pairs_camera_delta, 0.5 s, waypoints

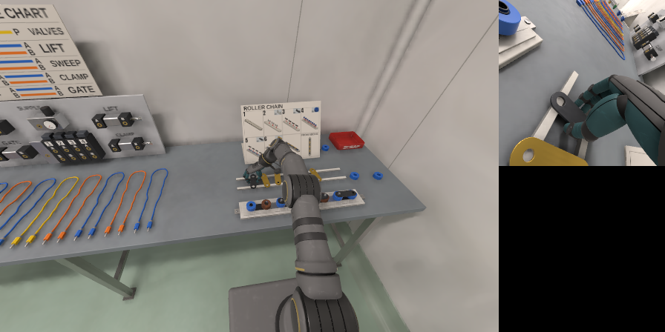R 18 71 879, 0 73 68, -100 2 -3, 28, tips 13 18 105, 18 59 106, 3 59 105. Base. Head -8 43. Camera 669, 0 -73 -68

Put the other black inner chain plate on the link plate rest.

position x=+0 y=-1 z=+0 grip=+13 thumb thumb_x=+0 thumb_y=-6 thumb_z=+0 index index_x=+0 index_y=+7 index_z=+0 middle middle_x=+0 middle_y=+7 middle_z=+0 | base forward=+0 left=+0 turn_left=+0.0
